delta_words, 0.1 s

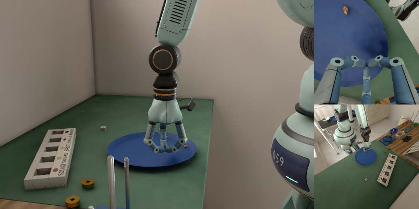R 18 330 762, -1 100 0, 7 0 -100, 4, tips 0 -10 132, 9 5 132, -9 5 132. Base. Camera 363, 0 25 97, 100 0 0

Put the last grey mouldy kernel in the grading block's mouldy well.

R down 1 tipaway 0 close 4t500501499i498499499m503499498
